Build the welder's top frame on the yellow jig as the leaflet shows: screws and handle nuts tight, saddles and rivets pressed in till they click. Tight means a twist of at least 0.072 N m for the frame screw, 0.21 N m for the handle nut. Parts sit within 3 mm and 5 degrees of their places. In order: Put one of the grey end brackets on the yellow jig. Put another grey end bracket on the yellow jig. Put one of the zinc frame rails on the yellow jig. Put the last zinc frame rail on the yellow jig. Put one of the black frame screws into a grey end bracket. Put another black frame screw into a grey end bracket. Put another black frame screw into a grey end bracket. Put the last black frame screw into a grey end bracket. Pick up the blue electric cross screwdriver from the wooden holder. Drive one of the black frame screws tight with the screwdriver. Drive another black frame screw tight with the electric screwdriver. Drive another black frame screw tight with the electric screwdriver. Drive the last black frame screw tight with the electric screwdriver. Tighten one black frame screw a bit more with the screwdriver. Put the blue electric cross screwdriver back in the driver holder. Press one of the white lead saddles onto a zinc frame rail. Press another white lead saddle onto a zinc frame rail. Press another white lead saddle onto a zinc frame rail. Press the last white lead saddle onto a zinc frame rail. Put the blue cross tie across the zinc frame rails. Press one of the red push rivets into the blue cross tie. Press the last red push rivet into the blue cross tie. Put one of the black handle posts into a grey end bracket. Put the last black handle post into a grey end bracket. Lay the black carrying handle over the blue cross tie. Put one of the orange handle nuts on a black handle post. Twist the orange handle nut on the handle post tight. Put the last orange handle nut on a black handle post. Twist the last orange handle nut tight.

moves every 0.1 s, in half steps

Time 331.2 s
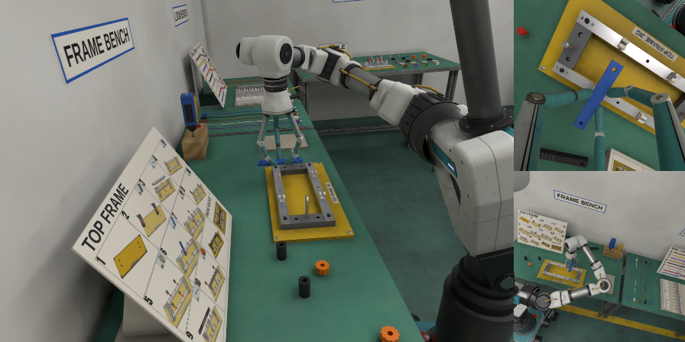C527 R508605469501600503505502400024t500481699i517509698m485509698e553555540

R566518417e477490484
R558528433
R542538454
R525544476
R510540490
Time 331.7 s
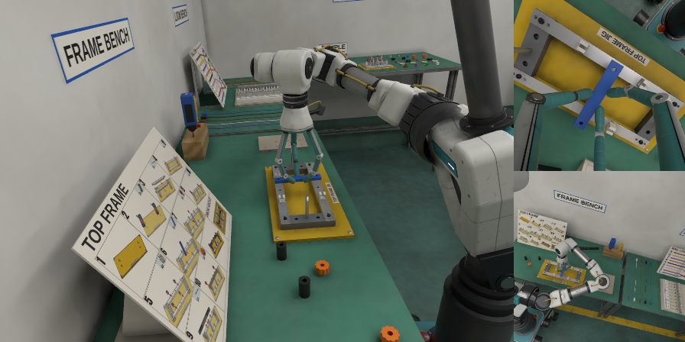C527 R518613457502600502505502400024t500481699i517509698m485509698e548554536

R505530496
R502518497
R501512498
R501508498
hold
